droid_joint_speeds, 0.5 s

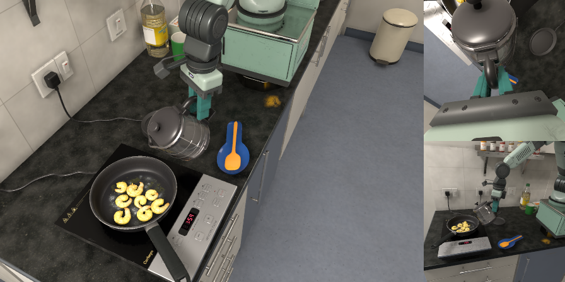R joints -24 35 -25 102 17 43 -159, 498 5 1157, 7 -4 -100, -49 -87 0, 20. Camera 1011 296 1713, -59 -30 -75, -44 90 -1

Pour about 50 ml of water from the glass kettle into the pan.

[0.21, 0.13, 0.12, -0.30, 0.08, 0.46, -0.11, 1.00]
